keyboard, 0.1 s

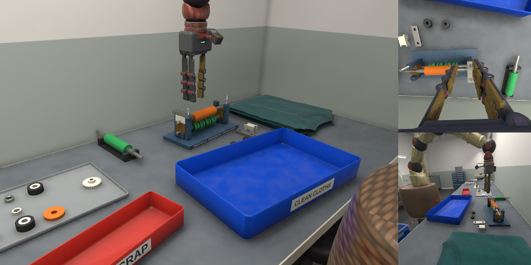R -6 263 917, 1 100 0, -66 0 -75, 36. Base. Camera 434, 1 39 92, 100 -2 0

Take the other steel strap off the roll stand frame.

> a6 f7 w1
